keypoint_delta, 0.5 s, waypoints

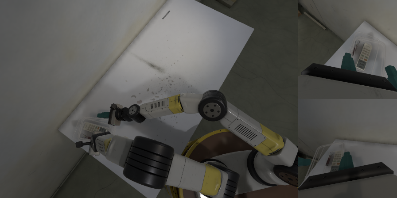R -275 965 240, -84 54 10, 11 -1 99, 0. L -303 965 81, -43 90 3, 10 1 100, 0. Camera 1071, 0 94 33, 100 0 0

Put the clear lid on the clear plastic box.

R466501479501499528507499527 L448499492505498522497499514
